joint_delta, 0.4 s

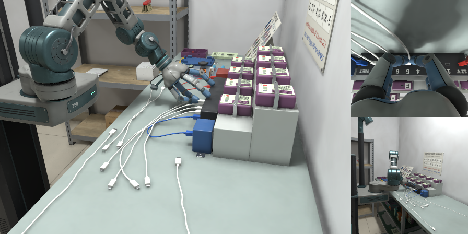R joints 39 -113 42 112 42 6 13, 523 225 850, 70 3 -71, 47 73 50, 78, tips 0 -14 157, 13 0 158, 0 83 157, -87 0 158. Torso joints 576. Base. Camera 743 -795 1276, -26 86 -44, 96 28 -1

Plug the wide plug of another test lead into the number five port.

R504515497498493493484499t500501499i490500495m500500500r500500500
